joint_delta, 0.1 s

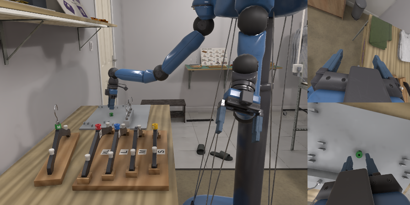R joints 34 37 58 5 -88 -39, 583 -532 75, 15 1 -99, 8 -100 0, 41. L joints 52 0 140 0 -100 25, 335 539 258, 40 50 -77, 91 -31 27, 94. Torso joints 710. Base. Camera 731 1122 528, -25 -93 -25, -96 26 -2

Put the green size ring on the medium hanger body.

R499503488498508503500 B500500500
